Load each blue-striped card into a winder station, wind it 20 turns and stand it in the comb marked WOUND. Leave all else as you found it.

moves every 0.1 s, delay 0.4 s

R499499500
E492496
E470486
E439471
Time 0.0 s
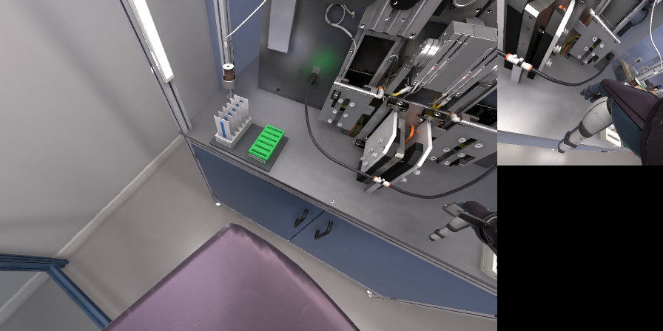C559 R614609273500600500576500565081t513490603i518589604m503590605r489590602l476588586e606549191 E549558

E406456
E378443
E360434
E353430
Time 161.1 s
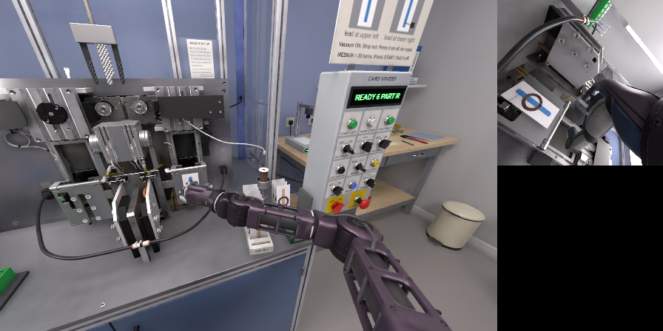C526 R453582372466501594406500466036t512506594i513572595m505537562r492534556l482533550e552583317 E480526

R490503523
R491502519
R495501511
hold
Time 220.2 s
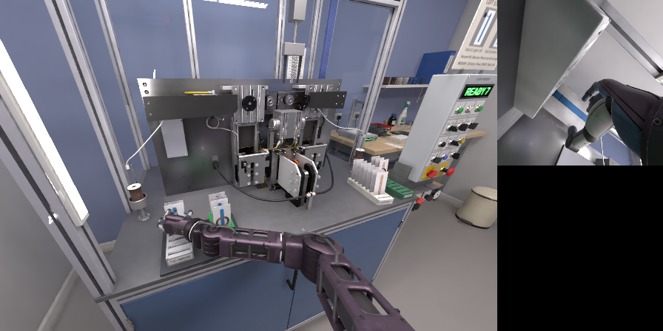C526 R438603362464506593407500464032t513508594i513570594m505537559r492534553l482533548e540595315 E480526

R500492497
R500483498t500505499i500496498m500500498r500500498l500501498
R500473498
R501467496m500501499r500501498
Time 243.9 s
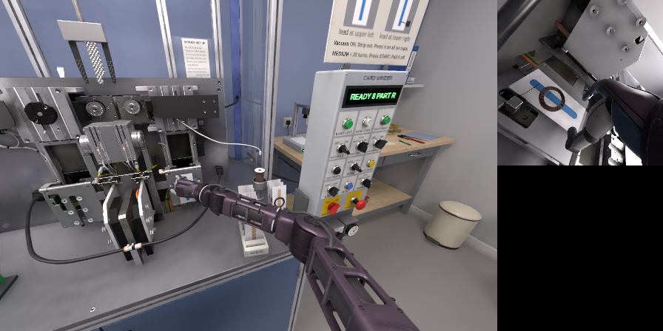C526 R441587387465500594406500465036t512506594i513573595m505537562r491533556l482533550e534583319 E480526

R496500507500500501500
R495500507
R496500506
R497498504
R498499504
hold
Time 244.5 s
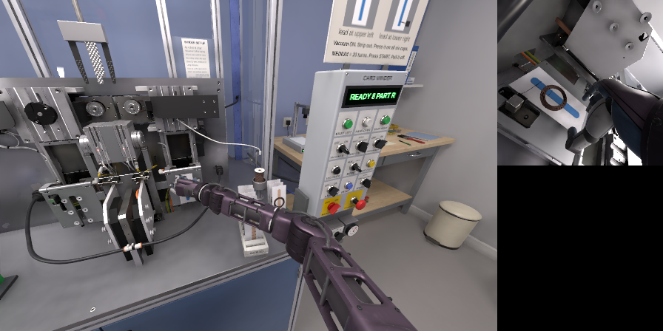C526 R440587389465500594406499465036t512506594i513573595m505537562r491533556l482533550e531583318 E480526

hold
R499499500i500499500
hold
hold
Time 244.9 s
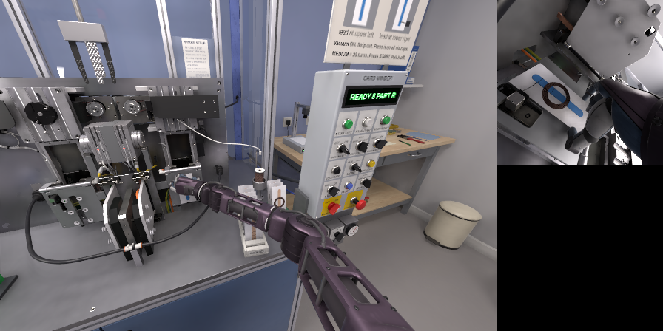C526 R439587391465500594406499465036t512506594i513573595m505537562r491533556l482533550e529583319 E480526

Rt500503500i500496500r500500499
Rt501506500i501493499m500500497r500500498l500500498
Rt501507500i501492499r500500497l501500498
Rl501500498
Rt500505500i500495500m500500497r500500498l501501498
Ri500496500r500500498
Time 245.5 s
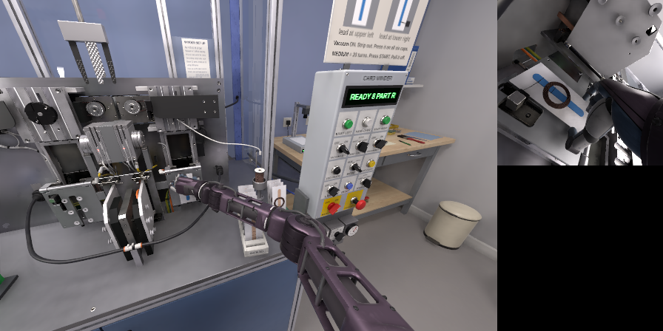C526 R439587391465500594406499465036t512506594i512573595m505537562r491533555l482533550e529583319 E480526

Rm500500497r500500498l500500498
hold
R499500500500501500500m500500498r500501498l500501498
R499500498500502500500
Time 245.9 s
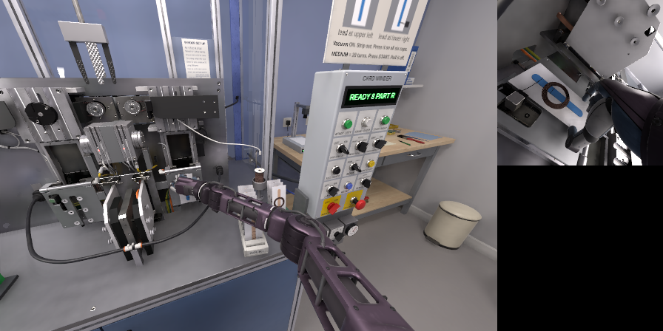C526 R439587391465500594406499465034t513508594i513571594m505537559r492533553l483533547e529583319 E480526

R500500498500503500500
R500500498500504500500
R500500499500504500500t500504500i500496500m500500499r500501499
R499499498500503500500m500501498r500501498l500500499
R499499498500503500500l500501499
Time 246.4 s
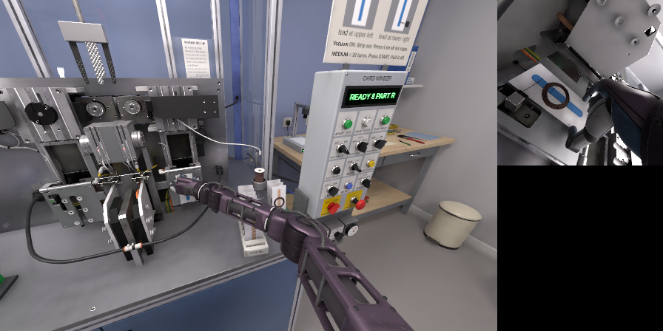C526 R439587391467500594406499467031t512509594i513569594m506537555r492534550l482534545e529584319 E480526

R500499498500503500500
R500499497500503500500
Ri501496499m500500499r500501499l500500499
R500500496500500500500
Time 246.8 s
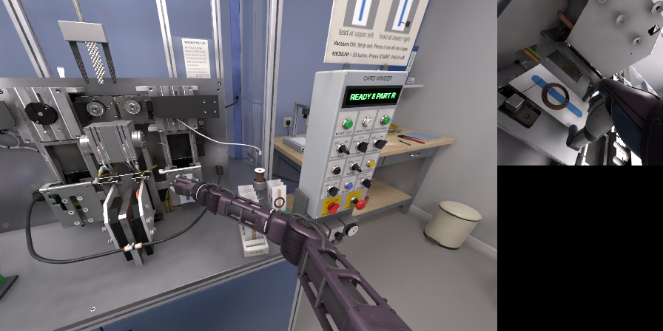C526 R439587390471500596404499471031t512510594i512569594m506538554r492535548l482534544e529585318 E480526

R500499494500498500500
R501499494500496500500
R502499495501495500500
R502500495501496499500
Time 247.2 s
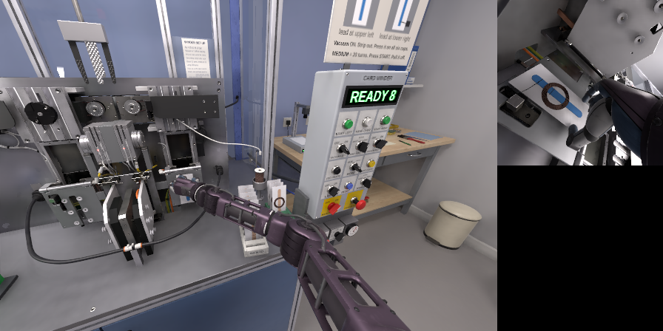C526 R439587390474500597404499474031t512510594i513569594m506538553r492536547l482535543e530586318 E480526

R501499494500496499500
R503497488
R507494481500498500500
R513489470
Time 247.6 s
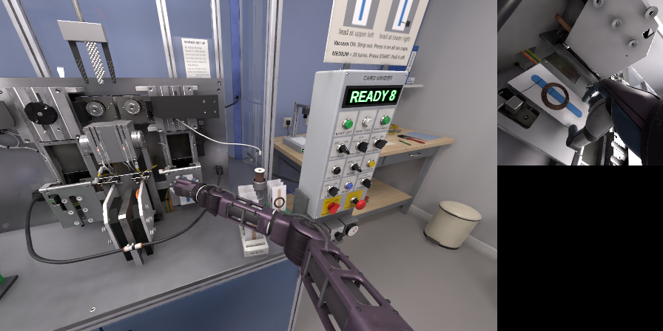C526 R440587388469500595405499469031t512510594i513569594m506538552r492536547l482535543e532585318 E480526

R520484462
R528478459
R534475461500500499500e546479496
R540477463
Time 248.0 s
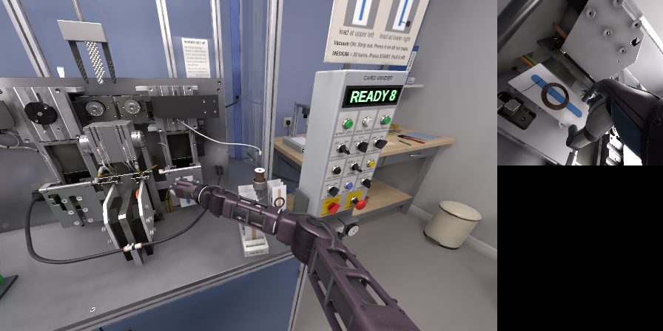C526 R442586383466500594406499466031t512510594i513569594m506538552r492536547l482535543e540584318 E480526

R542484465
R544492466
R543497467
R535499473
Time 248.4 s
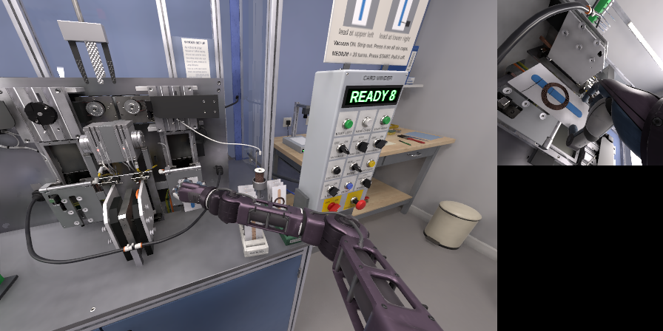C526 R454577367466500594406500466031t512510594i513569594m506538552r492536547l482535543e557578317 E480526

R525499481
R513500490
hold
R500500499
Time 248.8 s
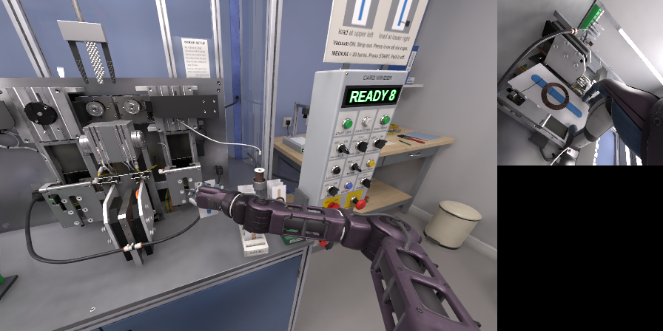C526 R471574354466500594406500466031t512510594i513569594m506538552r492536547l482535543e574576309 E480526

hold
hold
B500502500
B500506500
